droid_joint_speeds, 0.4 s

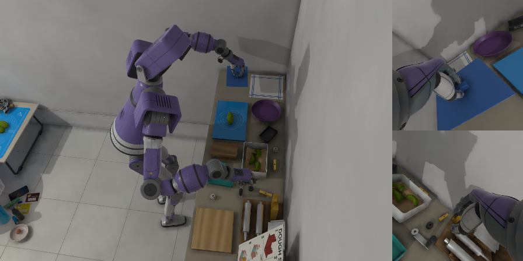R joints -10 43 28 122 39 -54 14, 399 -420 153, 26 -3 -97, 96 -12 26, 31, tips 15 24 124, 24 70 125, 6 70 125, -10 40 66. L joints 79 62 -77 79 79 -39 0, 564 355 120, 1 0 -100, -96 30 0, 12, tips 15 -33 124, 24 -60 125, 6 -59 126, -10 -42 56. Torso joints 495. Base. Camera 74 -1239 1631, 8 62 -78, 98 -19 -5

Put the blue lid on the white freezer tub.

[0.00, 0.00, 0.00, 0.00, 0.00, 0.00, 0.00, 0.67, 0.000, 0.000, 0.000, 0.000, 0.000, 0.000, 0.000, 0.000, 0.000, 0.000, 0.000, 0.000, 0.07, -0.27, -0.15, 0.58, -0.90, -0.26, 1.17, 1.00, 0.000, 0.000, 0.000, 0.000, 0.000, 0.000, 0.000, 0.000, 0.000, 0.000, 0.000, 0.000, 0.000, 0.000, 0.000, 0.000]
